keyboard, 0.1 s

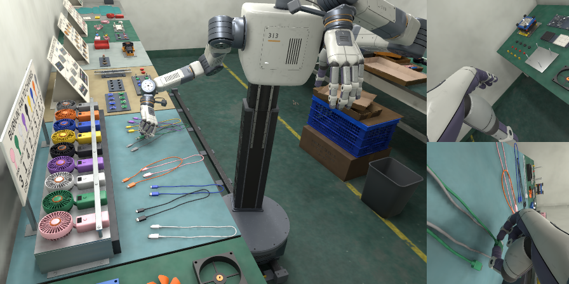R -275 764 1208, -44 82 -36, 63 0 -78, 3, tips 17 34 106, 18 60 108, 6 44 65, -9 41 58, -21 40 53. L 277 293 691, 0 100 0, -4 0 100, 96, tips 15 12 123, 21 -106 124, 4 -106 125, -13 -107 122, -28 -104 102. Base. Camera 791, 3 54 84, 100 -5 0

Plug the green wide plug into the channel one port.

R> x3 middle 0 1 0
